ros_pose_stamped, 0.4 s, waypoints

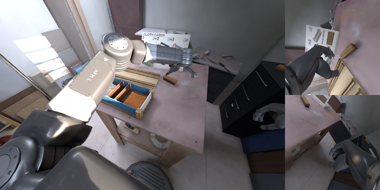R 467 -331 129, -1 0 -100, 97 23 0, 20, tips 15 29 124, 24 64 125, 6 64 125, -10 40 66, -22 39 59. L 676 117 135, 15 54 -83, -98 21 -4, 52, tips 15 -14 125, 23 -81 125, 6 -80 125, -10 -40 66, -22 -40 59. Base. Head 26 45. Camera 83 33 509, 61 31 -73, 43 -90 -2
right_pose: {position: {x: 0.4670, y: -0.3311, z: 0.1292}, orientation: {x: -0.620, y: -0.785, z: 0.001, w: 0.003}}
right_gripper: {position: 0.0203}
right_thumb: {thumb_x: 0.0150, thumb_y: 0.0289, thumb_z: 0.1241}
right_index: {index_x: 0.0238, index_y: 0.0643, index_z: 0.1251}
right_middle: {middle_x: 0.0063, middle_y: 0.0642, middle_z: 0.1249}
right_ring: {ring_x: -0.0098, ring_y: 0.0403, ring_z: 0.0659}
right_little: {little_x: -0.0215, little_y: 0.0392, little_z: 0.0592}
left_pose: {position: {x: 0.6756, y: 0.1167, z: 0.1349}, orientation: {x: -0.605, y: 0.741, z: 0.169, w: 0.237}}
left_gripper: {position: 0.0518}
left_thumb: {thumb_x: 0.0151, thumb_y: -0.0136, thumb_z: 0.1246}
left_index: {index_x: 0.0233, index_y: -0.0806, index_z: 0.1251}
left_middle: {middle_x: 0.0063, middle_y: -0.0802, middle_z: 0.1252}
left_ring: {ring_x: -0.0096, ring_y: -0.0403, ring_z: 0.0660}
left_little: {little_x: -0.0217, little_y: -0.0396, little_z: 0.0589}
base: {forward: 0.0000, left: 0.0000, turn_left: 0.000}
head: {pan: 0.448, tilt: 0.786}

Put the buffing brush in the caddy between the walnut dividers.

right_pose: {position: {x: 0.4669, y: -0.3312, z: 0.1292}, orientation: {x: -0.620, y: -0.785, z: 0.001, w: 0.003}}
right_gripper: {position: 0.0202}
right_thumb: {thumb_x: 0.0144, thumb_y: 0.0289, thumb_z: 0.1238}
right_index: {index_x: 0.0239, index_y: 0.0647, index_z: 0.1249}
right_middle: {middle_x: 0.0063, middle_y: 0.0641, middle_z: 0.1249}
right_ring: {ring_x: -0.0100, ring_y: 0.0401, ring_z: 0.0657}
right_little: {little_x: -0.0213, little_y: 0.0392, little_z: 0.0593}
left_pose: {position: {x: 0.7181, y: 0.0693, z: 0.0645}, orientation: {x: -0.548, y: 0.780, z: 0.174, w: 0.246}}
left_gripper: {position: 0.0520}
left_thumb: {thumb_x: 0.0152, thumb_y: -0.0128, thumb_z: 0.1245}
left_index: {index_x: 0.0232, index_y: -0.0808, index_z: 0.1251}
left_ring: {ring_x: -0.0096, ring_y: -0.0403, ring_z: 0.0661}
left_little: {little_x: -0.0214, little_y: -0.0396, little_z: 0.0586}
base: {forward: 0.0000, left: 0.0002, turn_left: 0.000}
